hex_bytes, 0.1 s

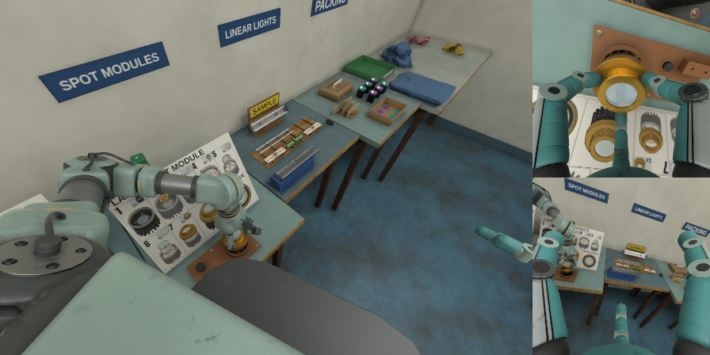R 351 272 157, -63 8 77, 77 22 61, 142, tips 0 -82 147, 71 41 147, -71 41 147. L -103 661 317, -1 100 1, -3 1 -100, 59, tips 0 38 147, 32 -18 147, -32 -19 147. Base. Head 25 50. Camera 757, 0 77 64, 100 0 0

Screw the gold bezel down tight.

800800800800800800000800800800800800800800800800800800800800800800BB08007867CF76B8557B88968527B8800800800800800
